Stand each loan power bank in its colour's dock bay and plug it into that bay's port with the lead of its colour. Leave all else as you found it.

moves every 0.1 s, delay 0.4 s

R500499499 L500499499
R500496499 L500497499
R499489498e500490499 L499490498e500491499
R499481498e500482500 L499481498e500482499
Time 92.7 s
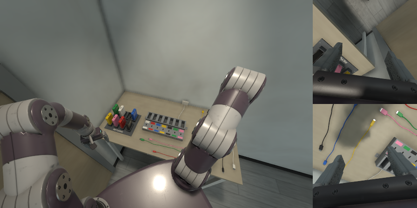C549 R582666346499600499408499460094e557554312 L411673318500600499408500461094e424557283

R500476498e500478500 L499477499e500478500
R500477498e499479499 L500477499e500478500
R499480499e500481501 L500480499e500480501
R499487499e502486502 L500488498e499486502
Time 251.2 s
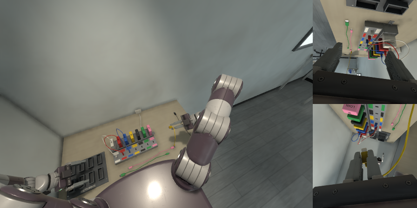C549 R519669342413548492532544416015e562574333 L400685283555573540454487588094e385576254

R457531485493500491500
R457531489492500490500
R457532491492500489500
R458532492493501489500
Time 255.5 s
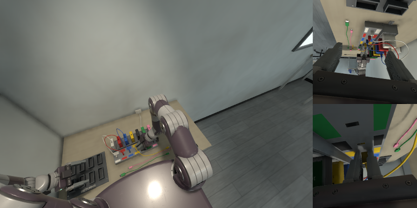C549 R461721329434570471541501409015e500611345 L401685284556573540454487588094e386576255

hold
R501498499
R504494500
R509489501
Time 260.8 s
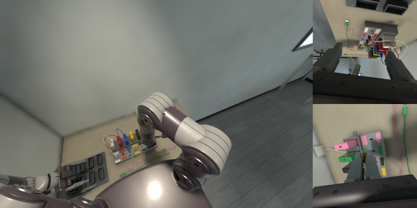C549 R488687334501592540534538414011e498569301 L401685283556573540454487588094e386576254

R440481500471489528500e487516539
R445493505473491524500e481529545 Le499500500
R456504508478493518500
R477516515486496511500
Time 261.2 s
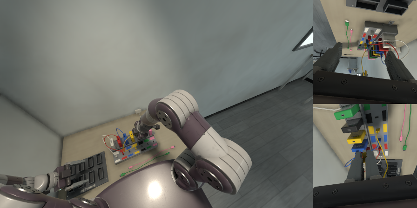C549 R464672333462592511534525409011e511561296 L400683284555573540454487588094e385574255

R499526522494499506500
R515533525
R523536525
R522535520
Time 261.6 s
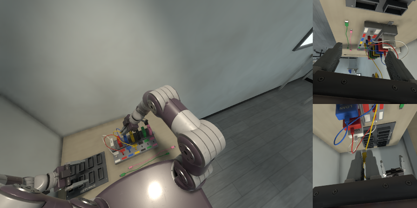C549 R443671335439575474541501409011e504572312 L401683283555573540453487588094e386574254

R517531514
R511522508
R507513503
R504506500
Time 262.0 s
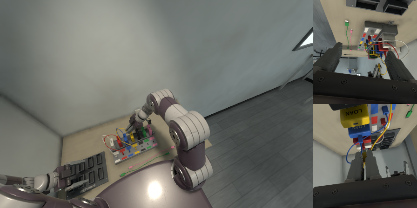C549 R449686345436571471541500409011e503586326 L401683283555573540453487588094e385574254

hold
R501499500
hold
R502500500
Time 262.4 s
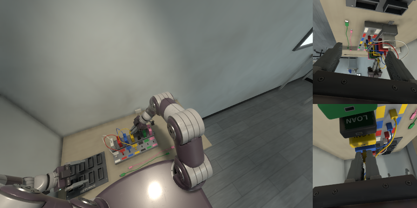C549 R453695348436572471541500409011e505595330 L401683283556573540454487588094e386574254

R503503500
R504505501
R503503501
hold
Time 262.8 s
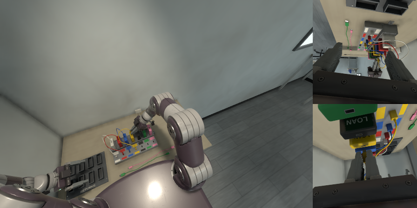C549 R453695348436572472541500409011e505595331 L401683283556573540454487588094e386574254

hold
R498502498
R495504497
R497504498
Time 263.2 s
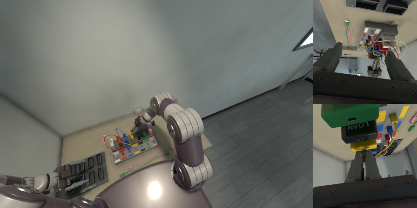C549 R454697349436572472541500409011e506596331 L401683283556573540454487588094e385574254

R501503499
R502504500
R502505500
R502504499500500500500
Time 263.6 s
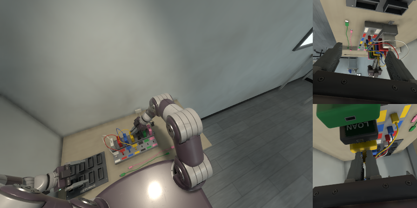C549 R452698348436572471541500409011e505597331 L401683283556573540454487588094e385574254

R501503499
hold
hold
R501503499
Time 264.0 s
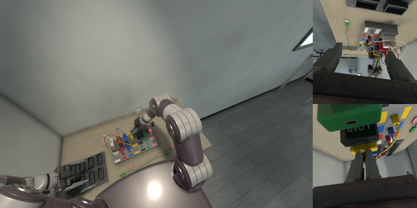C549 R452699348436571471541500409011e505599332 L401683283555573540454487588094e385574255

R501505499
R501506499
R501507499
hold
hold
